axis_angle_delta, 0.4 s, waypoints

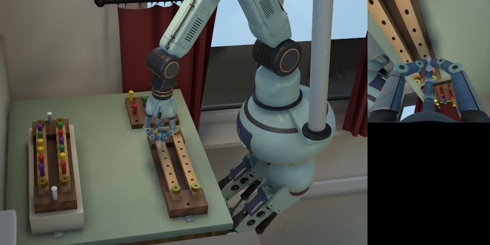R 369 144 111, 1 -1 -100, 66 -75 1, 7, tips 0 -11 146, 11 6 146, -9 5 146. Base. Camera 659 1476 1155, -21 -78 -59, -97 22 5

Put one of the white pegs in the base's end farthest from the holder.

position: -3.0 16.0 0.8; rotation: 0.03 0.01 1.00 12.9; gripper: 0.0; thumb: 0.0 1.2 -0.6; index: -1.5 -0.9 -0.9; middle: 1.5 -0.9 -0.9
base: 0.0 0.0 0.0
